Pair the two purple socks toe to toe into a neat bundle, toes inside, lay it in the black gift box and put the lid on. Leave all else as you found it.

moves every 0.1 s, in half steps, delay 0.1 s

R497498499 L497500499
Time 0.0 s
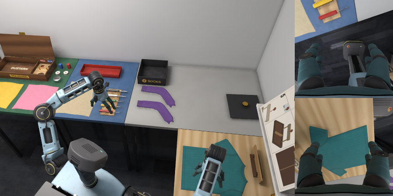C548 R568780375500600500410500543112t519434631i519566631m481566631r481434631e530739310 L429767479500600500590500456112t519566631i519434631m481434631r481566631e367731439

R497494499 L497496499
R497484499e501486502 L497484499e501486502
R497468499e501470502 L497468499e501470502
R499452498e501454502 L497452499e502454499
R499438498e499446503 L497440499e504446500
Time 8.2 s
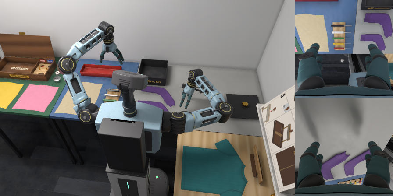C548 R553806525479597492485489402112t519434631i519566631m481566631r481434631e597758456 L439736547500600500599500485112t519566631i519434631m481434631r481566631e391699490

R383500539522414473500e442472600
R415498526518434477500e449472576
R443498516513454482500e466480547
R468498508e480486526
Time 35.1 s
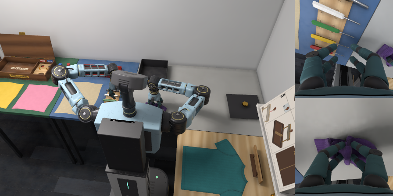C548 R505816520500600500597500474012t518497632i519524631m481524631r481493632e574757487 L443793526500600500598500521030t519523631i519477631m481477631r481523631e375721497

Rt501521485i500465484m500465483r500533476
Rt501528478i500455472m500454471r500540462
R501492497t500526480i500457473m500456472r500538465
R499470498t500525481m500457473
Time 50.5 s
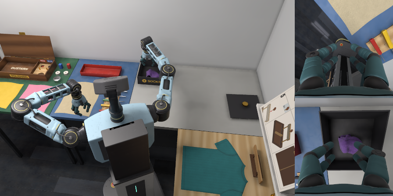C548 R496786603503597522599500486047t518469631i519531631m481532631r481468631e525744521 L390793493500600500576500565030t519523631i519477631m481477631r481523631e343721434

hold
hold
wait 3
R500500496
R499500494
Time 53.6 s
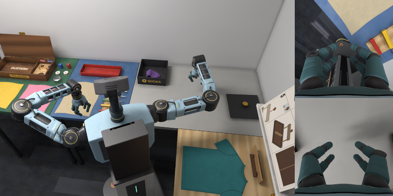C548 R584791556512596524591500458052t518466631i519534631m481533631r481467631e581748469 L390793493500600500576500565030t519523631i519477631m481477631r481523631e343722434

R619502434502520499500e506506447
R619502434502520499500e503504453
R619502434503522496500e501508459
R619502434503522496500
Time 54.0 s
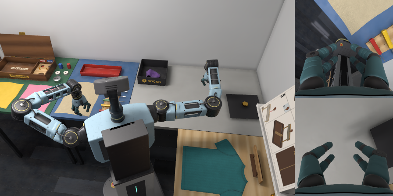C548 R605792546515596524585500448052t518466631i519534631m481533631r481467631e582749459 L390793493500600500576500565030t519523631i519477631m481477631r481523631e343721435

R618502432503522496500
R618502432503522496500
R618502432503522496500
R619502434503522496500
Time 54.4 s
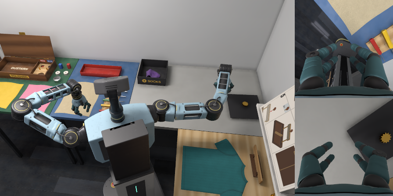C548 R625793535519596523578500437052t518466631i519534631m481533631r481467631e582750454 L390793493500600500576500565030t519523631i519477631m481477631r481523631e343721435

R619502434503522496500
R619502434503522496500
R618504436503522496500
R604518444501520497500
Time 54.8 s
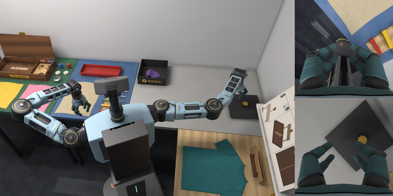C548 R645794524522595522569500428052t518466631i519534631m481533631r481467631e582749454 L390793493500600500576500565030t519523631i519477631m481477631r481523631e343721435

R586536453501516497500
R554550470501510497500
R527552483
R508538494
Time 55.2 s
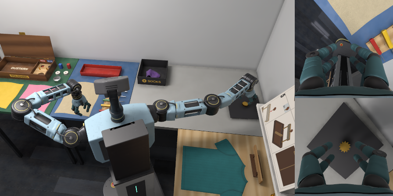C548 R658800517524595520563501422052t518466631i519534631m481533631r481467631e582749463 L390793493500600500576500565030t519523631i519477631m481477631r481523631e343721435

R501520497
hold
hold
hold
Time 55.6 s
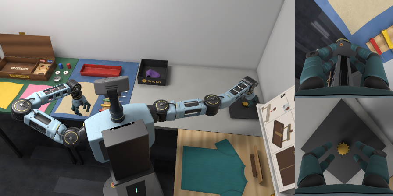C548 R659804517525595520563500422052t518466631i519534631m481533631r481467631e582750463 L390793493500600500576500565030t519523631i519477631m481477631r481523631e343721434

hold
hold
hold
R497496499
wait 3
R503516501502500499500e497512506
R505534502503500496500e501518511
R505546502
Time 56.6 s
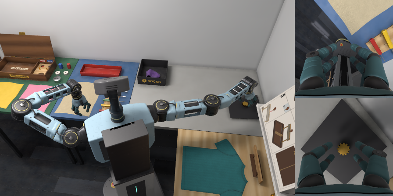C548 R659805518525594521563500422052t518466631i519534631m481533631r481467631e582751463 L390793493500600500576500565030t519523631i519477631m481477631r481523631e343721435

R504544500
R501530497
hold
hold
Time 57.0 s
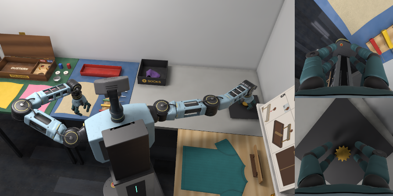C548 R660812518527594521563500422052t518466631i519534631m481533631r481467631e581753465 L390793493500600500576500565030t519523631i519477631m481477631r481523631e343721434

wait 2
Rt500505500i500495500m500495500r500505500
R499498498
Rt500505500i500495500
Rt500505500i500495500m500495500r500505500
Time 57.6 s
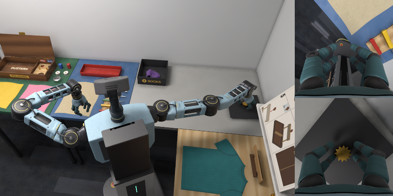C548 R660812518527594521563500422045t518470631i519531631m481530631r481470631e581754465 L390793493500600500576500565030t519523631i519477631m481477631r481523631e343721435

Rt500505500i500495500m500495500r500504500
Rt500505500i500495500r500504500
Rt500505500i500495500m500495500r500504500
Rt500505500i500495500m500495500r500501500
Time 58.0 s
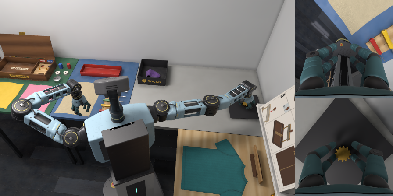C548 R660812518527594521563500422034t518476631i519525631m481526631r481474631e581754465 L390793493500600500576500565030t519523631i519477631m481477631r481523631e343721435

Rt500505500i500495500r500499500
Rt500505500i500495500m500495500
Rt500505500i500495500m500495500
Rt500504500i500495500
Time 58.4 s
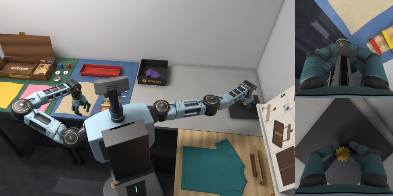C548 R660812518527594521563500422022t518482631i519520631m481521631r481473631e581754465 L390793493500600500576500565030t519523631i519477631m481477631r481523631e343721435

Rt500499500i500495500m500501500
Rt500499500i500495500m500501500
Ri500495500
Ri500495500
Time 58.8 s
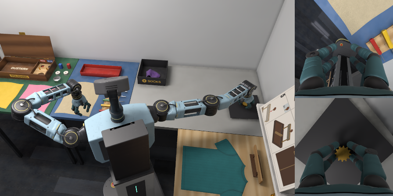C548 R660812518527594521563500422017t519482631i519514631m481521631r481473631e581754465 L390793493500600500576500565030t519523631i519477631m481477631r481523631e343721435

Ri500495500
Rt500504499i500495498m500494498r500506499
Rt500512496i500484492m500482494r500518495
Rt500519492i500474485m500471487r500529489
R493486499
R487462505t500510496i500485492m500478491r500522493
